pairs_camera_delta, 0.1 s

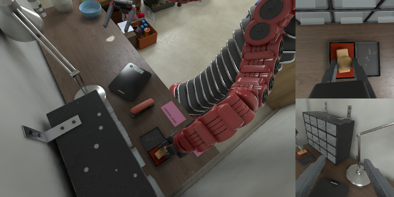R -131 -296 582, -28 95 -16, -96 -27 10, 80. L 67 219 589, -34 49 80, -57 -78 24, 30. Camera 706, 4 -44 -90

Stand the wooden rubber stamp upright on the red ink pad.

R: position x=+0 y=+0 z=+0 rotation rx=-0.1 ry=-0.1 rz=+0.0 | L: position x=+0 y=+1 z=+3 rotation rx=-0.1 ry=+0.0 rz=+0.0 grip=-5
